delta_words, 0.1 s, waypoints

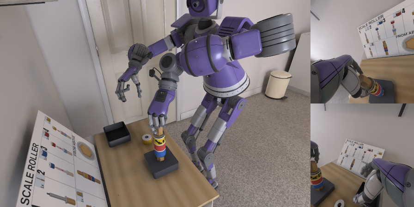R -131 372 692, 16 91 -39, -81 -11 -58, 64, tips 15 8 124, 24 86 125, 6 86 125, -10 40 66. L -15 395 496, 1 100 0, 46 -1 89, 27, tips 15 -17 124, 15 -74 125, 7 -44 69, -10 -40 61. Base. Camera 607, -3 51 86, 100 7 0

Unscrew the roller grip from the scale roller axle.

R right 0 tipaway 0 open 1t500500500i500500500m500500500r500500500 L up 1 cw 27 tipleft 1 close 2t500499500i500500500m500500505r500500504 B500500500
